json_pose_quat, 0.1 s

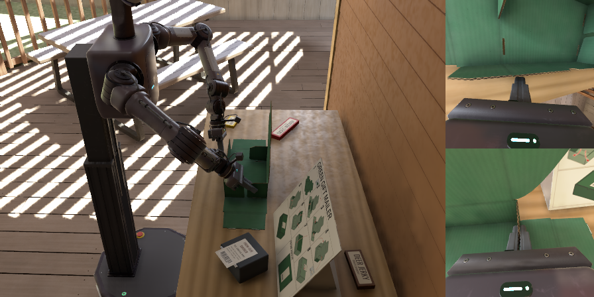R 507 -138 850, 76 -3 -65, -4 -100 0, 3. L 372 94 847, 12 -38 -92, -11 -93 36, 0. Base. Camera 468 -1478 1950, -5 83 -56, 100 4 -2
{"right": {"position": [0.507, -0.138, 0.850], "rotation": [0.007, 0.907, -0.018, 0.421], "gripper": 0.003}, "left": {"position": [0.372, 0.094, 0.847], "rotation": [0.189, 0.979, -0.041, 0.068], "gripper": 0.000}, "base": [0.000, 0.000, 0.000]}

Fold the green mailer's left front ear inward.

{"right": {"position": [0.506, -0.139, 0.846], "rotation": [0.008, 0.904, -0.017, 0.427], "gripper": 0.005}, "left": {"position": [0.379, 0.148, 0.839], "rotation": [0.123, 0.992, -0.027, 0.025]}, "base": [0.000, 0.000, 0.001]}
